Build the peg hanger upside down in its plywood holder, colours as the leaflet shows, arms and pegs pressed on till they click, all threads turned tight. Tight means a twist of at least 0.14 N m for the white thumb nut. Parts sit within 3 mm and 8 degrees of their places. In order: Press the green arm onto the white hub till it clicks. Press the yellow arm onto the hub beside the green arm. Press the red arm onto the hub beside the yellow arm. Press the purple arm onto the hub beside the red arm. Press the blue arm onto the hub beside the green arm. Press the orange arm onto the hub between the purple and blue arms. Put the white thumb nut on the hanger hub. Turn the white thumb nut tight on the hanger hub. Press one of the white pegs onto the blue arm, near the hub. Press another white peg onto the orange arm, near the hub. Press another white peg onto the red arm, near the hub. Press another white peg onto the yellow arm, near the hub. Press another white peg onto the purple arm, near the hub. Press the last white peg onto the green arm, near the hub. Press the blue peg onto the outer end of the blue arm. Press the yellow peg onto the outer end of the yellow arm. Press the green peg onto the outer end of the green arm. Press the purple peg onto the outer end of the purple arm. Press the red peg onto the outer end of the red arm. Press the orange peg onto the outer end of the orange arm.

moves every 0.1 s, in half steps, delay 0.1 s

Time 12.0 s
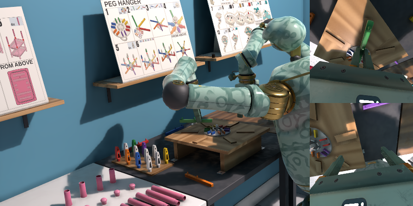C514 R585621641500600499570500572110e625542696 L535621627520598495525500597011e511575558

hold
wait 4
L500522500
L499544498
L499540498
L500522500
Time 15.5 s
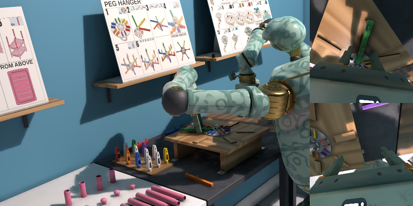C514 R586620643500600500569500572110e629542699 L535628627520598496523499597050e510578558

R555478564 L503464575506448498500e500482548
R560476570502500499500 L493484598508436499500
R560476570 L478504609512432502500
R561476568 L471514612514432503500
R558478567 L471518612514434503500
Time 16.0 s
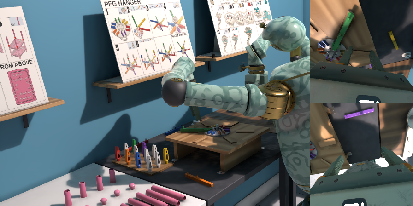C514 R600615659500600499569501572110e647541710 L532623647519598510478494597050e511575570

R548482552e569524534 L479530600514436503500
R534488535e546524526 L489544587514438503500e507500549
R520492522 L499552574512444504500e523448551
R508496510502500499500 L504556561509452501500e549394564
L503554553507456501500
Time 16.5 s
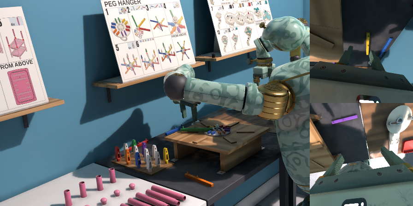C514 R611611671500600499569500572110e665546719 L528635675504596528426484565050e517565591

L493550546503466501500
L489542546499480498500e533498564
L494532533498490496500
L499514513
hold
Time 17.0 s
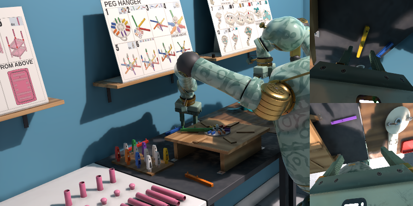C514 R611611672500600500569500572110e664546718 L527646686499596529413485548050e526560605

hold
hold
hold
L499500498500504500500
L499500498500506500500
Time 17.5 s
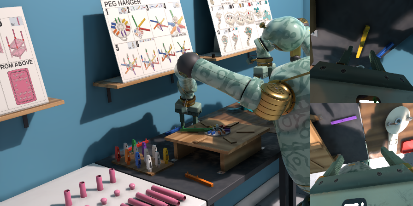C514 R611611672500600500569500572110e665546718 L527646686499596529414485549050e526560605

hold
hold
hold
L505514511491502493482
L509528522486502486500
L512534523485500485500
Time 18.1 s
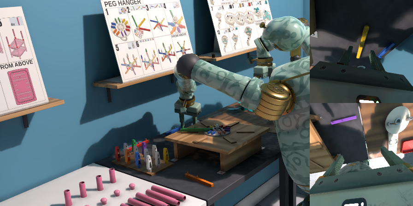C514 R611611671500600500569500572110e665546718 L527648687502597526415488551050e526563607

L510528518488500488500
L506518508
L502510504499500498500
L500504500500500500500
hold
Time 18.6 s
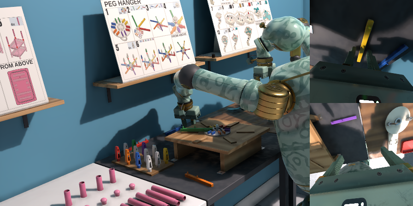C514 R611611672500600500569500572110e664546718 L529655691511598518414500551032e528572614

hold
hold
L500500500500500500468
hold
hold
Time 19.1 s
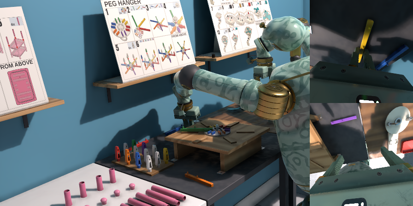C514 R611611672500600500569500572110e665546718 L528655691510598517414500551011e528573614

hold
L503490497501502502500
L505478491503504503500
L509464479512518508500
L516458461520542516500
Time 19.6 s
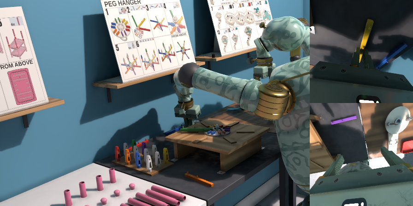C514 R611611672500600500569500572110e665546718 L530651689508597521418495557011e526568610

L520446450521560519500
L520432448515568520500e479454429
L517420452505572517500
L513416453495576513500
L513426449489580509500
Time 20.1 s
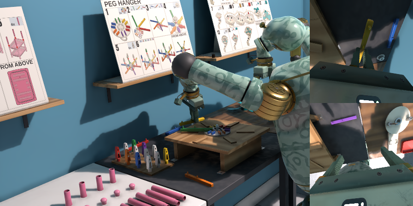C514 R611611672500600500569500572110e665546718 L534632676508596526470478593011e521558592

L517446443484586509500
L519466438482590510500
L522480432482590508500
L521488431483590505500
L523492430482590503500
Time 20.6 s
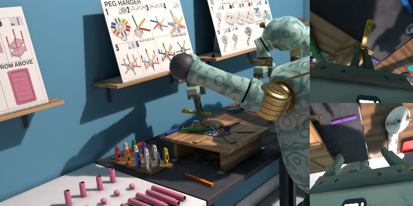C514 R611611672500600500569500572110e665546718 L540623659512599502550492586011e519558587

L523496430482590503500
L521498431484590502500
L519502431485578500500
L519508438486552497500
L516508454490528498500
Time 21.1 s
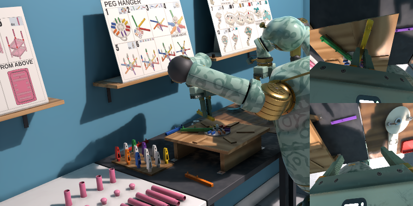C514 R611611672500600500569500572110e665546718 L545624641505598483595501532011e517560583

hold
L502500495497502499500
hold
hold
L501512502502502499500
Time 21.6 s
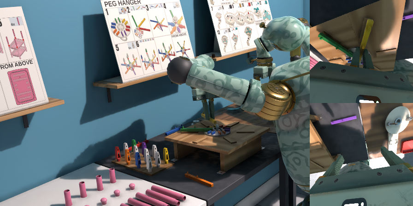C514 R611611672500600500569500572110e664546718 L546624638505598480596500527011e517560582

L499524503
L499524503
L500518500
L502514495502500499500
L503512492
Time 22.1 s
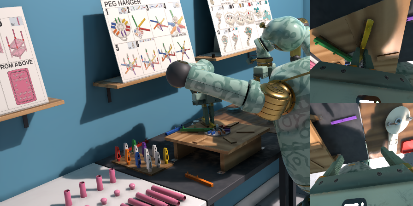C514 R611611672500600500569500572110e665546718 L546630638506598481596499526011e515564582

L502516495
L500526496
L500530496
hold
L500520496
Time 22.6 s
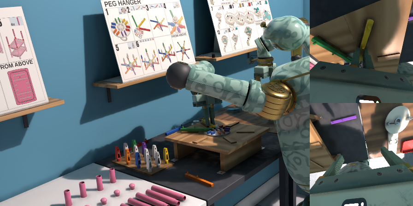C514 R611611671500600500569500572110e664546718 L546630638506598482596500526011e515565582

L501508497
L499500498
L500492500
L500490500
hold
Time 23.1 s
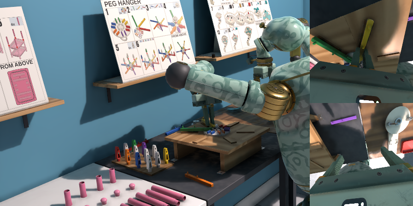C514 R611611672500600500569500572110e665546718 L546630638506598481596499527011e515564582

hold
hold
L502506499
L501512497
hold
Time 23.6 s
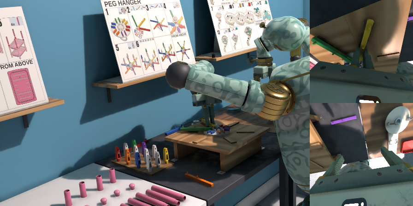C514 R611611672500600500569500572110e665546718 L546630638506598481596499527011e515564582

L499504498
hold
hold
L500504500500500500539
hold
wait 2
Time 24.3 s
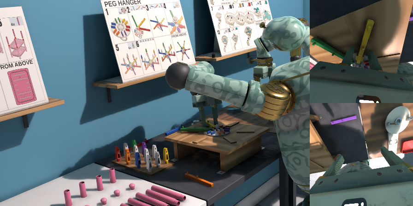C514 R611611672500600500569500572110e664546718 L546631638506598481596499527050e515565582

hold
hold
L499490498
L499472498
L483460505501508502500
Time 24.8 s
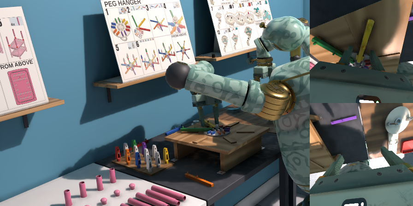C514 R611611672500600500569500572110e665546718 L546628638506598481596499527050e515563581

L453456517505522507500
L425466527507532512500
L405486531509538516500
L397508532512542519500
L397526532514540522500
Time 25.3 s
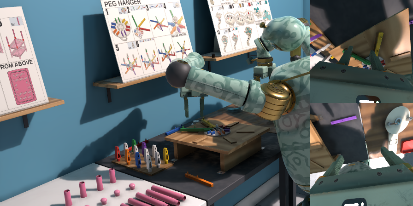C514 R611611672500600500569500572110e665546718 L525623645491599489600509497050e514565580

L398536530514540524500
L401544528514540524500
L404550525516540524500
L408556523518538523500
L410560523517538521500
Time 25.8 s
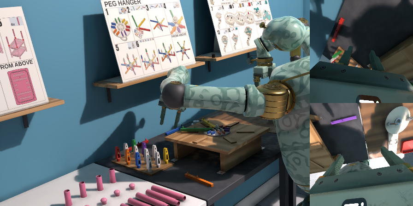C514 R611611672500600500569500572110e665546718 L498635653470595510588531464050e510584575

L412560524514538518500
L414554527509536511500e500548489
L413542530506534504500e502534510
L419530529502526499500e504524531
L436518524498514494500
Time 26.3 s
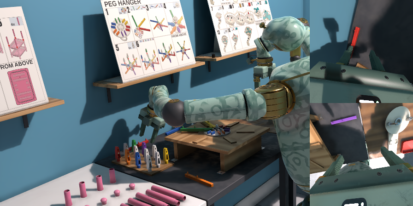C514 R611611672500600500569500572110e665546718 L475648660470592525571539441050e510596576

L461510516497506493500
hold
L496500502
L500498500
hold
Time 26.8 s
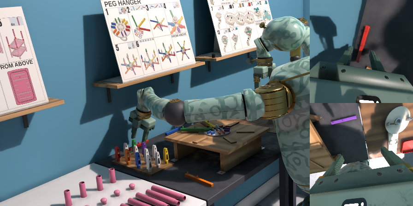C514 R611611672500600500569500572110e664546718 L469649662474593525570536439050e511597581

L495504498495500498474
L488516496487504490500
L486522497485506485500
L488522496488504486500
L491516495492502490500
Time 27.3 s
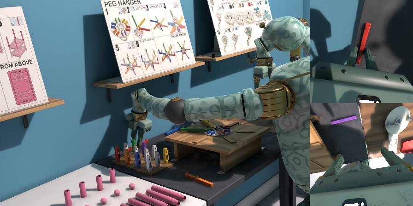C514 R611611672500600500569500572110e664546718 L466654662483597516571523434024e513597590

L497510497
L499504498498500501500
hold
L500500500
hold
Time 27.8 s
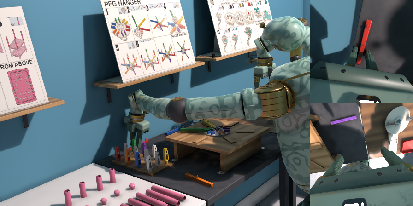C514 R611611672500600500569500572110e665546718 L466655661484598514571521433024e514598593

hold
L500500500500500500476
hold
hold
hold
L502494499503500501500
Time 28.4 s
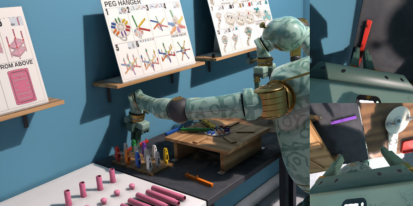C514 R611611672500600500569500572110e664546718 L466655661484598514571521433011e514598593

L507482497503500503500
L521474493508500508500
L541470485516500513500
L560472477521500515500
L574474475521500513500
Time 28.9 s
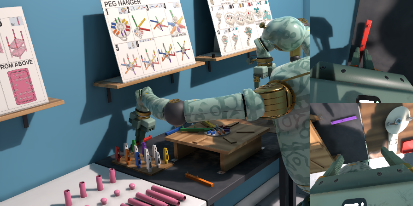C514 R611611672500600500569500572110e665546718 L474649659475594525569535436011e510597576

L583472476514500507500e494486429
L590466476
L594456476497502493500
L595450478489502485500
L593446478486500482500
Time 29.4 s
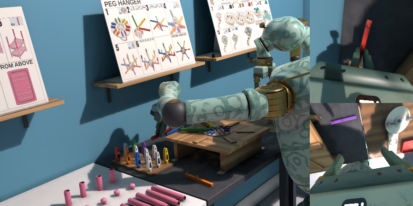C514 R611611672500600500569500572110e665546718 L498638652477593529569536437011e509591564

L589444480489500485500
L591444479490502487500
L593448478490502487500
L597454477489502489500
L598464476487502490500
